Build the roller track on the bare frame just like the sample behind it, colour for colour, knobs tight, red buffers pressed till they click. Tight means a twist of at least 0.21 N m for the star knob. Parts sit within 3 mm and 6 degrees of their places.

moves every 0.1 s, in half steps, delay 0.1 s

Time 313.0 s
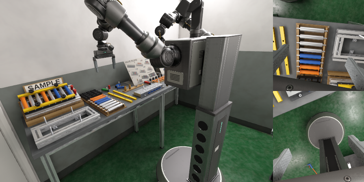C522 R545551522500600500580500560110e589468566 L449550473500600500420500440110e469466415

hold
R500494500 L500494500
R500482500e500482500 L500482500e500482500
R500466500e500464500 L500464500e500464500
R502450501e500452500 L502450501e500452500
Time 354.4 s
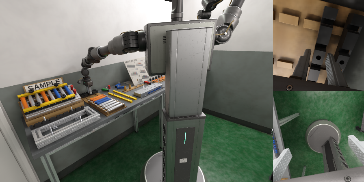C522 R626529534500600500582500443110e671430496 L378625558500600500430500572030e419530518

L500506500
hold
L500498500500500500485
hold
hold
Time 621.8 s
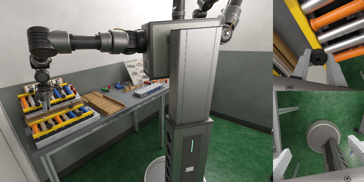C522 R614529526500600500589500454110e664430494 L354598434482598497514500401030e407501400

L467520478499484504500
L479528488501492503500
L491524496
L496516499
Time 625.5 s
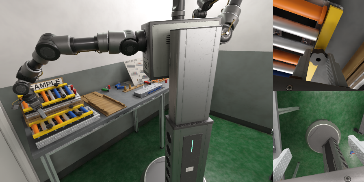C522 R614529526500600500589500454110e664429494 L349609434515598515427500568030e399506422

L500502500500512500500
L500502500500512500500
L500502500500512500500
L500502500500512500500
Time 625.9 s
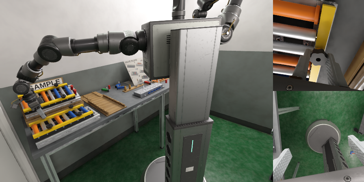C522 R614529526500600500589500454110e664429494 L349609434516598513435500576030e399508424

L500502500500510500500
L500502500500510500500
L500502500500512500500
L500502500500512500500
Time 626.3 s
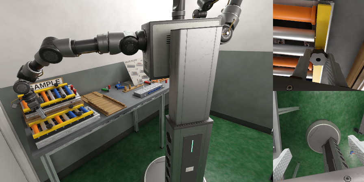C522 R614529526500600500589500454110e664430494 L349609434517598512442500581030e398510425

L501502498500512500500
L499502497500510500500
L501502498500510500500e499496502
L500502500500512500500e500488507
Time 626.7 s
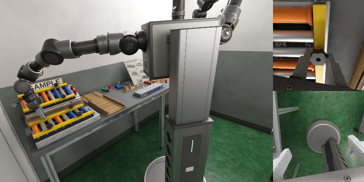C522 R614529526500600500589500454110e664429494 L349609434518598511449500586030e398512427

L500502500500512500500
L500502500500514500500
L500502500500514500500
L500502500500512500500
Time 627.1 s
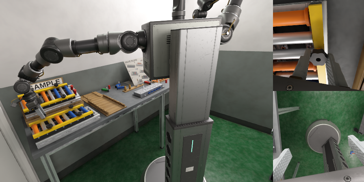C522 R614529526500600500589500454110e664430494 L349609434518598509457500590030e398510428

L501502498500512500500
L501502498500526500500
L501502498498540499500
L501502498498550499500
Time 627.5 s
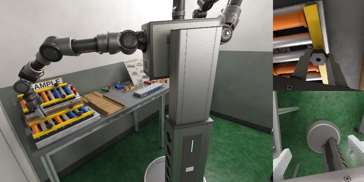C522 R614529526500600500589500454110e664430494 L349609434519598507468500595030e398508429

L501502498500552500500
L501502498500560500500
L501502498500586500500
L499502497500610500500
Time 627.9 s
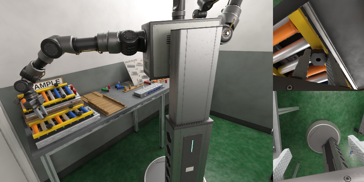C522 R614529526500600500589500454110e664430494 L349609434520598499504500600030e397506435

L499502497498624499500
L501504498500624500500
L499504497500624500500e504470544
L498504499500622500500e506466523
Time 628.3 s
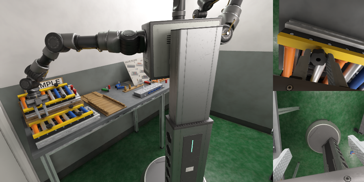C522 R615529526500600500589500454110e664430494 L349609433513598484575500566030e398502446

L498502499500622500500e504464508
L498502499500618500500e505466506
L500502500500604500500
L500502500500580500500e503482499
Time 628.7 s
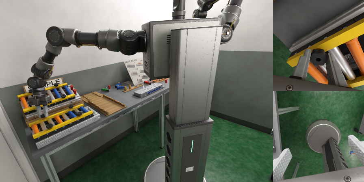C522 R614529526500600500589500454110e664429494 L349609433497598480599500487030e399495450

L500502500500544500500
L500502500500516500500
hold
hold
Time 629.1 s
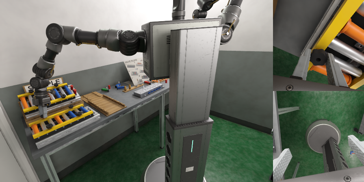C522 R614529526500600500589500454110e664430494 L348609433490598482588500452030e399492450

L501502498500472500510
L501500498500440500509
L501500498500410500500
L503500499500390500500
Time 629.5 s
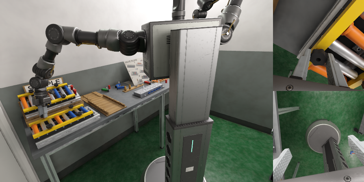C522 R614529526500600500589500454110e664430494 L349609433493598480595500467032e399493449

L502500501504382501500
L502500501509380504500
L501500503510384507500
L501500503510386507500
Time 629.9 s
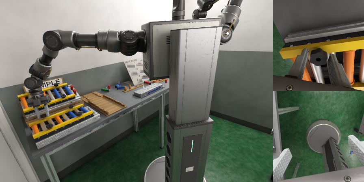C522 R614529526500600500589500454110e664430494 L349609433508598484590500544039e398499441

L502500501507390507500e503506453
L502502501505390511500
L499500502502386511500
L499500502501384513500
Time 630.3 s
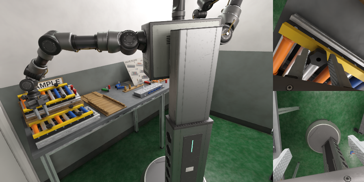C522 R614529526500600500589500454110e664430494 L349609433509600497532500595039e398501431

L499498502499382512500
L500498500497382512500
L500498500496380507500
L500500500498382503500
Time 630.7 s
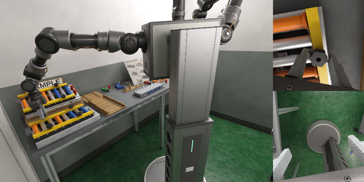C522 R614529526500600500589500454110e664430494 L349609434501600501453500588039e399498425

L500500500500382500500
L500500500500382500500
L500500500500382500500
L500500500500382500500
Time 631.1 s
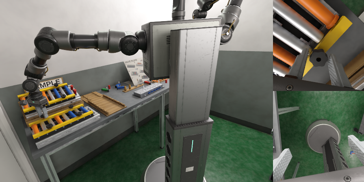C522 R614529526500600500589500454110e664430494 L349609434500600500403500525039e399499422

L500498500500382500500
L500498500501382498500
L500500500501390498500
L500500500500406500461
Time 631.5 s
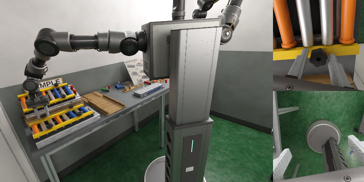C522 R614529526500600500589500454110e664430494 L349609434500600500416500446039e400501421

L502500501500470500500
L502500501500546500500
L501500498500600500500
L500500500500618500500
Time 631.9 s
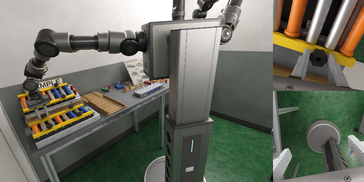C522 R614529526500600500589500454110e664430494 L349609434500600500431500428031e400501420

L500500500500622500500
L500500500499624502500
L500500500499622502500
L500500500500624500500
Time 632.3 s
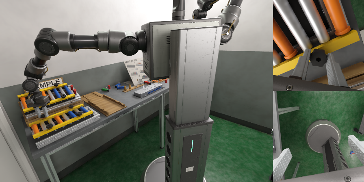C522 R614529526500600500589500454110e664430494 L349609434500600500400500503031e399500422

L500500500500622500500
L500500500499622502500
L500500500500622500500
L500500500500622500500
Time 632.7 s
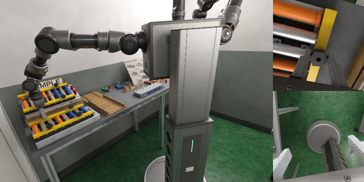C522 R614529526500600500589500454110e664430494 L349609434500600500437500577031e399498424

L500500500502622501500
L500500500500622500500
L500500500500622500500
L500500500502624501500
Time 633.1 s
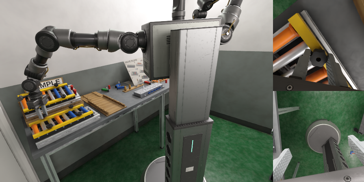C522 R614529526500600500589500454110e664430494 L349609434500600500516500599031e399497427

L500500500500622500500
L500500500500622500500
L500500500500620500500
L500500500500622500500
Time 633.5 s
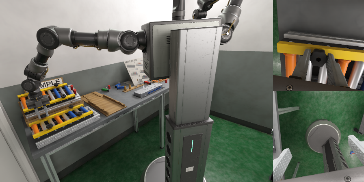C522 R614529526500600500589500454110e664430494 L349609434500600500585500553031e399495432

L500500500500622500500
L500500500500622500500e498500535
L500500500500622500500
L500500500500620500500
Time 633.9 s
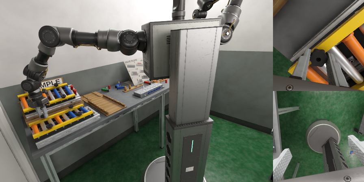C522 R614529526500600500589500454110e664430494 L349609434500600500596500471031e398494437

L500500500500608500500
L500500500500592500500
L500500500500558500500
hold
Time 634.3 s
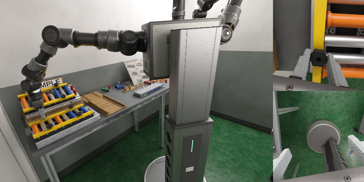C522 R614529526500600500589500454110e664430494 L349609434500600500550500413031e398496443

L500500500500504500500
hold
hold
L500500500500474500510
L500500500500442500508
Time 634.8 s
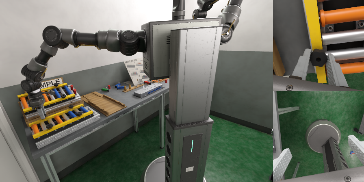C522 R614529526500600500589500454110e664430494 L349609434500600500540500408031e398496443

L500500500500410500500
L500500500500392500500
L500500500500382500500
L501500498500378500500
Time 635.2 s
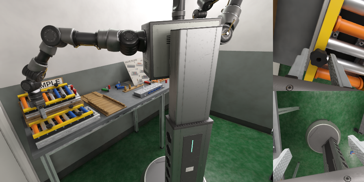C522 R614529526500600500589500454110e664430494 L349609434500600500582500442039e398495440

L501500498500378500500
L502500501500378500500
L500500500500378500500
L500500500500378500500
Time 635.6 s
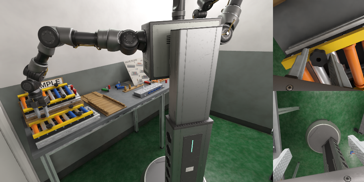C522 R614529526500600500589500454110e664430494 L349609434500600500597500523039e398495434

L500500500500378500500
L500498500500378500500
L501500498500378500500
L500500500500378500500
